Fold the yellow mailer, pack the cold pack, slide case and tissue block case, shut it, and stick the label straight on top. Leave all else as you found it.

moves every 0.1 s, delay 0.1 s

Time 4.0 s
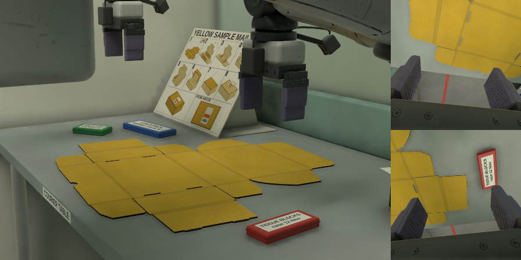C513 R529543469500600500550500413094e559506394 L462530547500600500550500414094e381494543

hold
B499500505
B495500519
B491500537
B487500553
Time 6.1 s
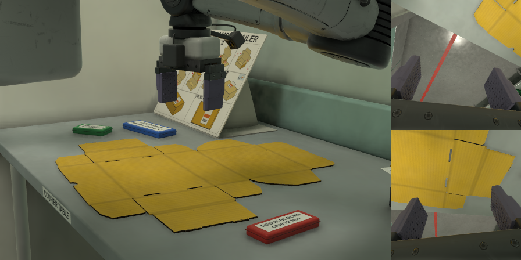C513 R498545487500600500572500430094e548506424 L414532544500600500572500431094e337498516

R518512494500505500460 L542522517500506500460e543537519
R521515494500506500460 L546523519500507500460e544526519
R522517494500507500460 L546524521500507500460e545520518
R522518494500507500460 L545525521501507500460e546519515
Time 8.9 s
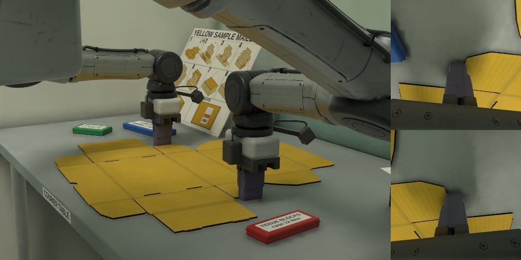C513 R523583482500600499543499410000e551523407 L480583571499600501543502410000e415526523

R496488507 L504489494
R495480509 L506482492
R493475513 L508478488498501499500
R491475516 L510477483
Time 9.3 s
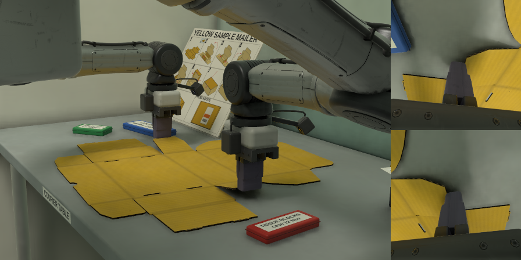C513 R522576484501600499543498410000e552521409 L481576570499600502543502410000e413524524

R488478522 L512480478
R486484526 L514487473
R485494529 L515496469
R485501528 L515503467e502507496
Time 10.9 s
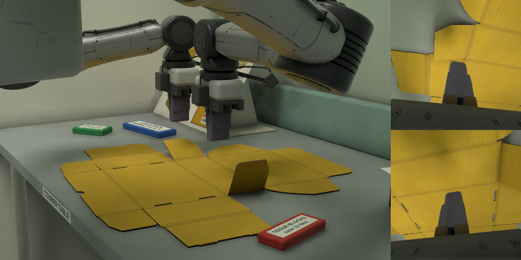C513 R508560505500600501543501410000e539513429 L489560546501600500542500409000e410527524

R480499486 L477500491
hold
L501500501
hold
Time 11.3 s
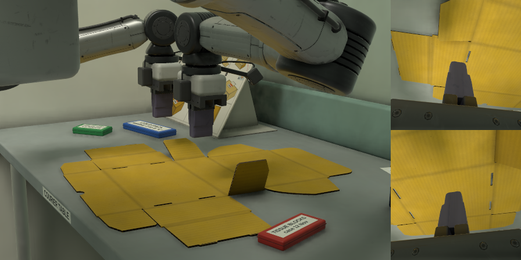C513 R503560501500600501543500410000e540514428 L483560543500600500542500409000e405528524

hold
hold
R499501499
L500501500
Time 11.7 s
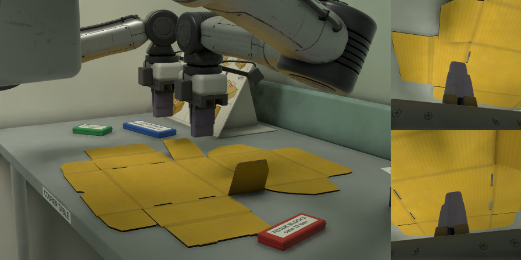C513 R503560501500600500543500410000e540514428 L483560543500600500543500409000e405528524

hold
R499500500
hold
R500500500
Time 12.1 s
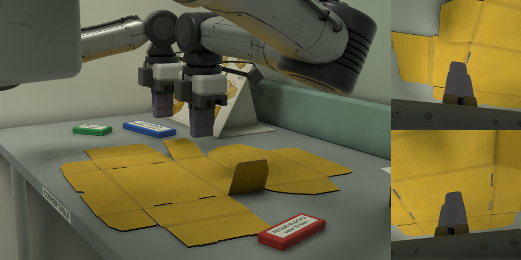C513 R502560501500600500543500410000e540514428 L482560543500600500543500409000e404528524

R503506501499500502540 L503504506499500499540
R508518503497501505540 L509510515496500498540
R511526504496501508540 L514514522495500497540
R511526504496500508540 L516515523495500497540
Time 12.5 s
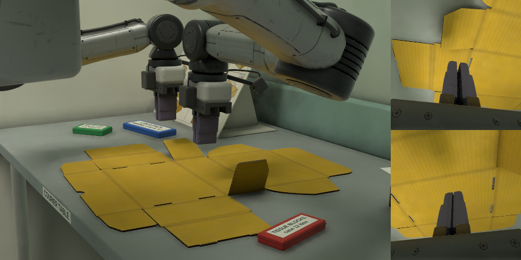C513 R505567502493600497542500409009e538517428 L486564549502600495543495410012e408527524

R508519503497500506540 L512512517496500498538
R504510502499500503540 L505506508
R500502501500500501539
R499500500
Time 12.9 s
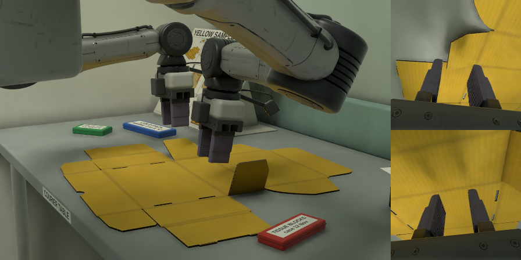C513 R507572503487599494542500409045e537519428 L489567553504600491542490410048e413526523

hold
hold
L501500500
R501499501 L502499500
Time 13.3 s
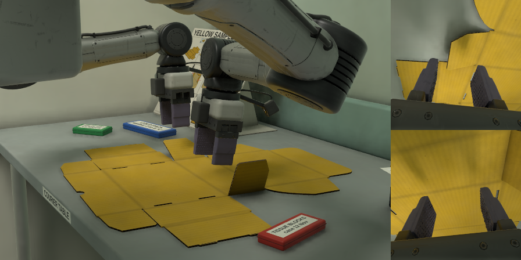C513 R507572503487599494542500409066e537519428 L489567553504600492542491410050e413527523

R502499501
L501499501
hold
L500500500
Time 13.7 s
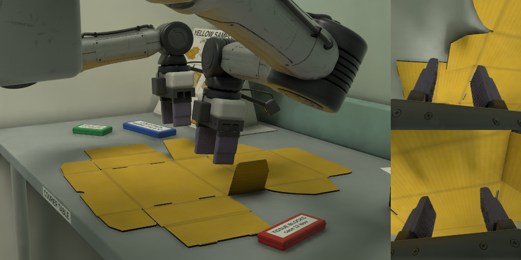C513 R508571503487599494542500409066e537519428 L489567554504600492542491410050e414526523

hold
R500508500 L500505499499500499500
R500517500 L500512500498500499500
R499522499 L500517499497500499500
R500521499 L500517499497500499500
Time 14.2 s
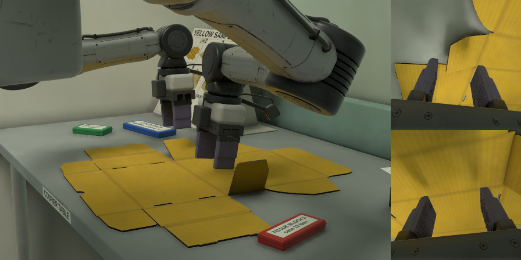C513 R508577503487599494542500409066e535522428 L489571553505599489542488410050e414528522

R501515500 L501517499497500498500
R500510500 L501516499497500498500
R500507500 L501515499497500499500
R500507500 L501513498497500499500
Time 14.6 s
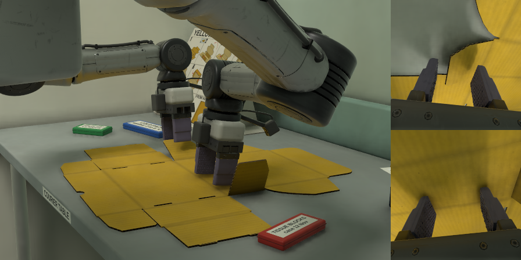C513 R508582503487599494542500409066e533524428 L490577553507599485542483411050e415530520

R500508500 L502508495
L503502492
L504493491502500500500
L504486492503500501500
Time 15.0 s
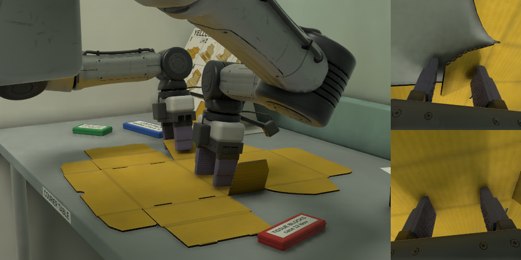C513 R508582503488599494542500409066e533524428 L491580550508598483542481411050e415531519

L504483491505500502500
L505484489506500503500
L506487486506500503500e502496503
L507490485506500503500
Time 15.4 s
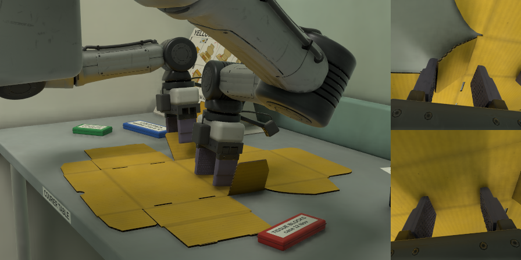C513 R508582503488599494542500409066e533524428 L493573546505599491542490410050e415530520

L506494487506500503500
L505499490505500503500
L503501494503500502500
hold
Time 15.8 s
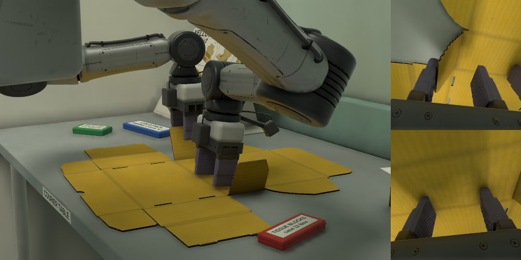C513 R508582503488599494542500409066e533524428 L495570541500600500543500410050e416530520

hold
hold
hold
R500508500500500501460 L499500500500500500460
R500508500500500501460 L499500500500500500460
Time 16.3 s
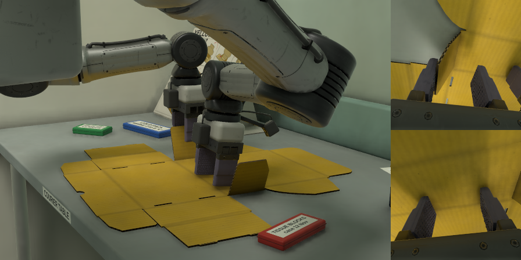C513 R508582503488599494542500409066e533524428 L496571541500600500543500410050e416530520

R500508499500500500460 L500500500500500500460
Re499501501 L500500500500500500460
L500500500500500500463
R499508499499500501460
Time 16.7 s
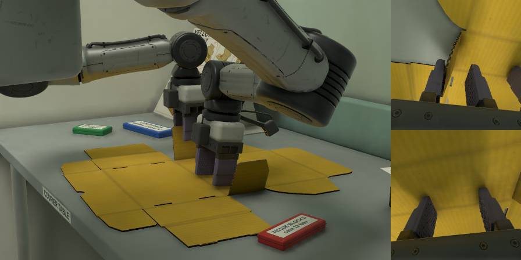C513 R508582504489599495542500409053e534523428 L496571541500600500543500409023e417530520

R499508497499500501460
R499508497499500501460
hold
hold
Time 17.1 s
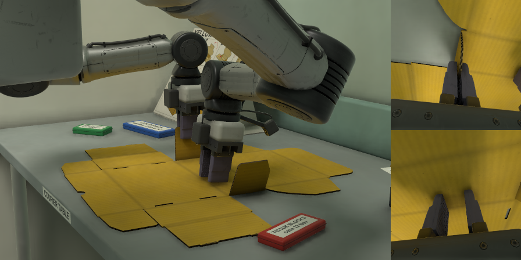C513 R508582504489599495542500409018e533523428 L496571541500600499542499409002e417530520

hold
hold
hold
R499500496
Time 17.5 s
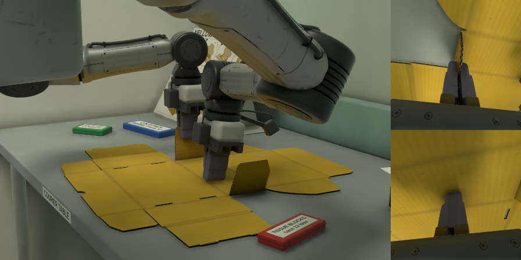C513 R508582504489599495542500409000e533523428 L496571541501600499542499409002e417530520

R499489496
R499474498500500501500
R501463500 L500501500
R506458494501500499500e519481495 L499501504
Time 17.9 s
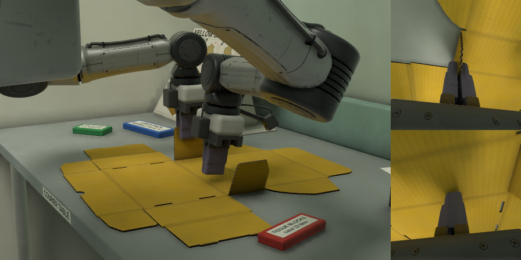C513 R508572503488599495542500409000e537520427 L495571541500600500543499410002e416530520

R511458484501500498500e526480488 L496500508
R521471471502500495500 L494500512
R528488461503500493500 L492500515
R527505461503500493500 L492501515
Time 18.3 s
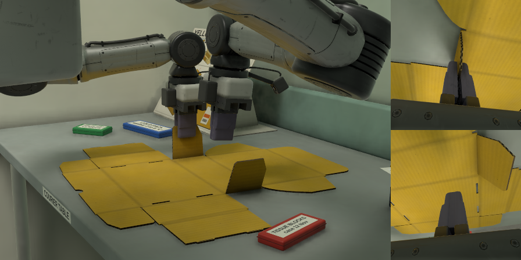C513 R514560495493600498542501409000e549514417 L494571545500600500543500409002e415529521

R521516470502500495500 L494502512
R509521489501500497500 L496502508
R498522507
R490515520
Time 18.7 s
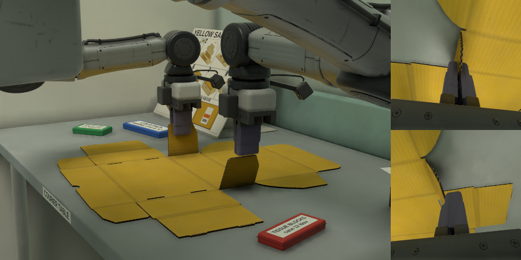C513 R521566485500600500542500409000e552518411 L492571549501600499543499410002e415528522

R487506525
R491500518
R496500507
hold
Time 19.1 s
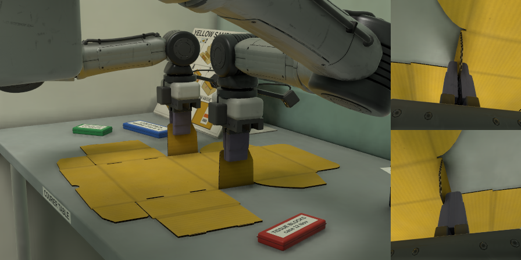C513 R517569493500600500542500409000e547518417 L491571549500600499543499410002e414528522

hold
R500500500
hold
L500500500
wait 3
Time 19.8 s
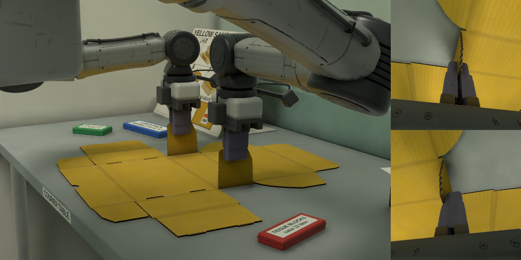C513 R517569493500600500542500409000e547518417 L491571549500600500543500410002e414528522

L500500500500500500528
hold
hold
hold
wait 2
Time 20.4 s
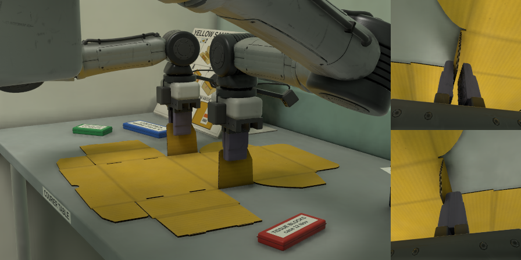C513 R517569493500600500542500409000e547518417 L491571549500600500543499410020e414528522

hold
hold
R499501502 L502499497
R494502512 L507497486
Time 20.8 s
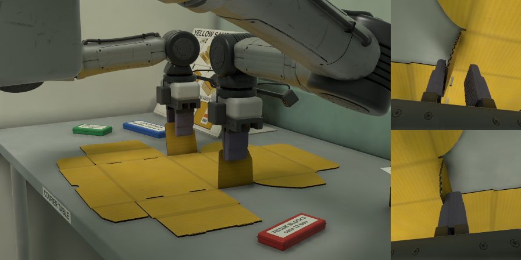C513 R517569494500600500542500409000e547518418 L492570548500600500543500410030e415528522

R490506522 L512497474
R488513526 L515506469
R489520523 L515517471
R491524517 L511526477
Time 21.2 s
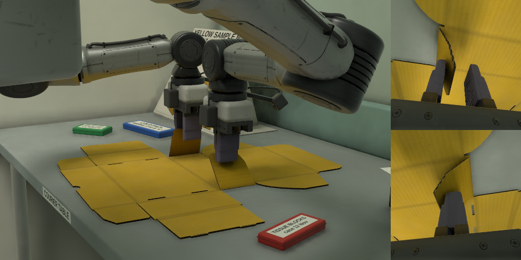C513 R513574503500600500542500409000e538520426 L497573538500600500543500410030e418532518

R495520509 L506523486
R501497498 L499500499
R505471490 L495474509
R503454490e521480493 L495455510
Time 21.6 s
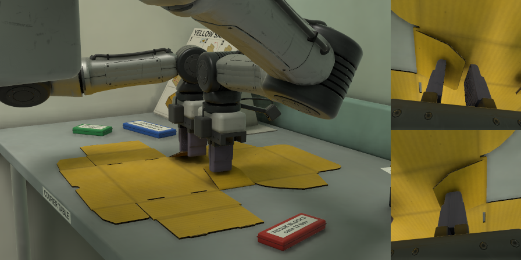C513 R512573503500600500542500409000e538520426 L497573536500600500543500410030e418532518

R495453491 L493453504500502500500
R482469486 L486468498500509500500
R474489482 L480489493500516501500
R480499487 L478499492500516501500
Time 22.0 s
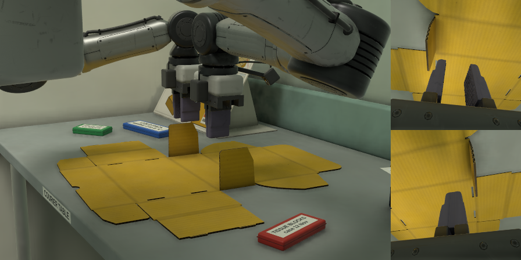C513 R506560498500600501542501409000e542516425 L493560536500600500531500405030e413528522

L482500494500513500500
R501499501 L491500498500507500500
hold
hold
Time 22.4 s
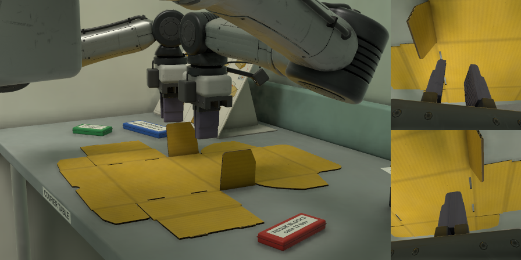C513 R505560497500600500542500409000e542516425 L488560534500600500520500402030e408528523

hold
hold
hold
hold
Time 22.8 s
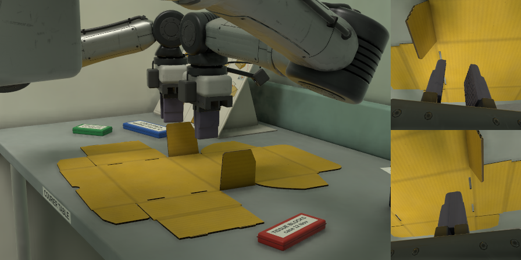C513 R505560497500600500542500409000e542516425 L488560534500600500520500402030e408528523

hold
R494502500499500501540 L490501495500506500500
R487505501499500502540 L479503490500513500500
R478508501499500503540 L471505487500517500500
R474511500498500503540 L469505485500518500500
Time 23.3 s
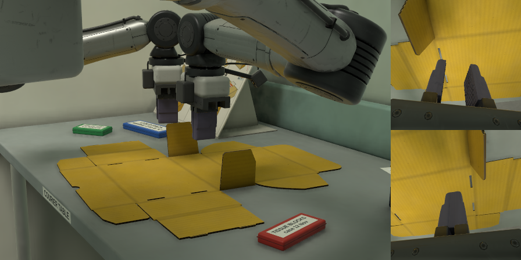C513 R501561498498600499542500409000e540518426 L482561531500600500508500400030e400529524

R474513500498500504540 L469504484499518500500
R476515501498500504540 L469505484499519500500
R481520501497500504540 L469505484500519501500
R486524500498500504540e489511502 L469505484500519501500
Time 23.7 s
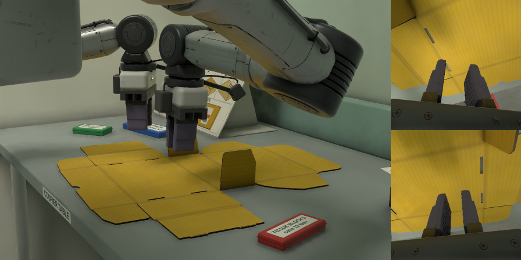C513 R489569498492600495542499409032e533523429 L467563524500600500476500403030e386528524

R493526499498500503533e493510499 L470505484500519500500
R498525499499500503500e494510498 L470505484500519500500
R500520500 L469505484499518500500
R500515500 L469505484499518500500
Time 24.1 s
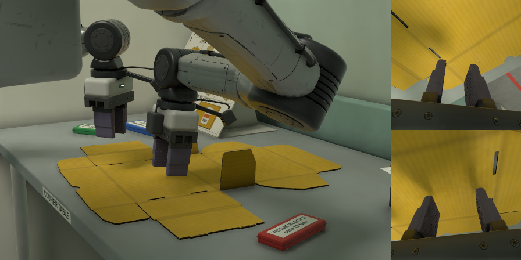C513 R488578498488599494543500409064e530527428 L455565518500600500453501412030e372525523

R499511500 L470506484500519500500
R497508499 L472507483500519500500
R495507498 L475508483500519501500
R493509496 L477509482500519501500
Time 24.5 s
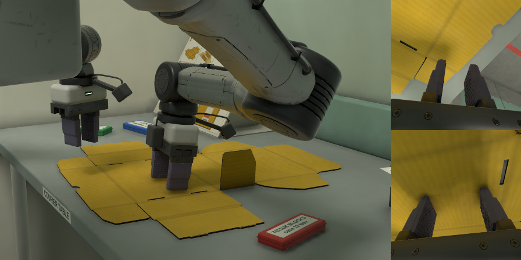C513 R487582498488599494542500409065e529528428 L443567511500600500431500428030e361520521

L479513479500518500500
L479516476500518500500
L484516476499516500500
L489513481499513500500
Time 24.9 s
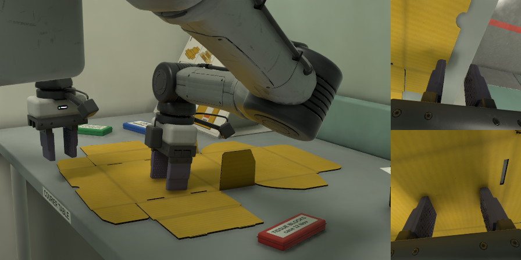C513 R487582498489599495542500409065e529528428 L434574501500600500412500452030e354519519

L494507489
L497502495500502501500
hold
L498500500500500500500
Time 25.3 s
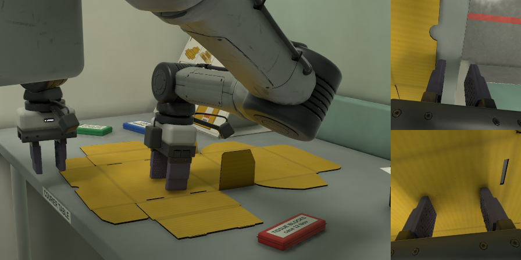C513 R487582498489599495542500409065e529528428 L433576499500600500409500458030e354520519

hold
hold
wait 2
L498500498
L496501497
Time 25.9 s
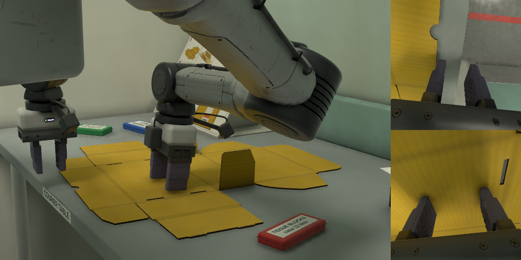C513 R487582498489599495542500409065e529528428 L433576499500600500410500457030e354520518

L496501497
hold
hold
L499510499
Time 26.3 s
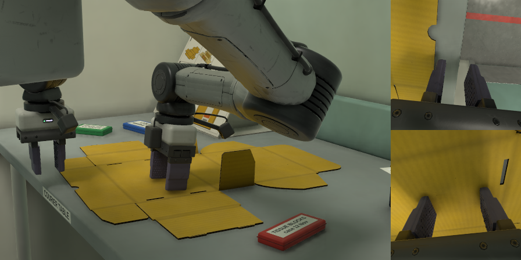C513 R487582498489599495542500409065e529528428 L433576498500600500410500457030e354520518

L500519500
L500518500
L500512500
L504506501
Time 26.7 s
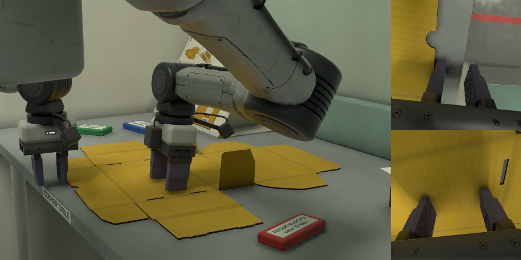C513 R487582498489599495542500409065e529528428 L434583499500600500410500457030e355523517

L507502503
L505498503
L503496502
L503492501
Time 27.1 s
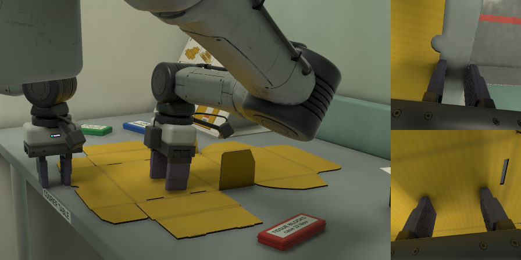C513 R487582498489599495542500409065e529528428 L435582500499600500410499457028e357524518

L504488501
L505486502
L506484502
L508484503
